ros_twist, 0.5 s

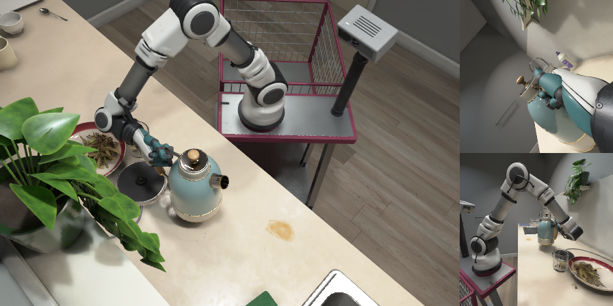R 615 -362 236, -1 100 0, 100 1 7, 0, tips 54 100 78, 23 46 76, 6 35 57, -12 45 64. Camera 1175 -284 1099, -54 5 -84, 1 100 5

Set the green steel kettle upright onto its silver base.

twist: {linear: {x: -0.080, y: -0.166, z: -0.007}, angular: {x: 0.01, y: 0.02, z: -0.42}}
gripper: {position: 0.000}
thumb: {thumb_x: 0.000, thumb_y: 0.000, thumb_z: 0.000}
index: {index_x: 0.000, index_y: 0.000, index_z: 0.000}
middle: {middle_x: 0.000, middle_y: 0.000, middle_z: 0.000}
ring: {ring_x: 0.000, ring_y: 0.000, ring_z: 0.000}
